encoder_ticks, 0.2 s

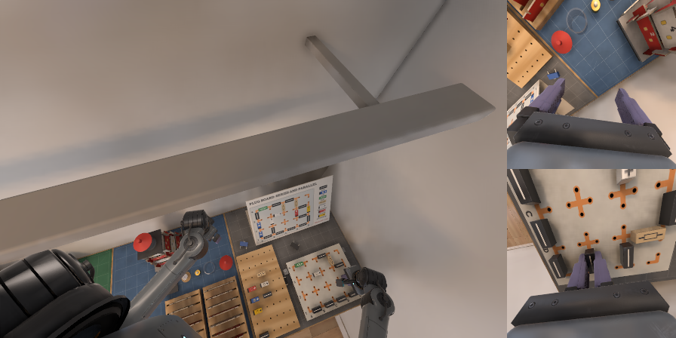R joints 7 9 5 59 -21 -66 53, 424 -335 40, -1 0 -100, 64 77 0, 15. L joints -30 0 -3 118 42 -88 -40, 240 280 187, 0 0 -100, 0 100 0, 94. Torso joints 786. Base. Camera 216 35 1020, 42 26 -87, 54 -84 0
2127,2151,2108,2721,1810,1297,2646,15,1708,2049,2014,3394,2531,1045,1596,94,786,0,0,2048

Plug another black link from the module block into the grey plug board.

2131,2152,2103,2705,1816,1314,2643,0,1708,2052,2013,3397,2532,1042,1597,94,785,0,0,2048
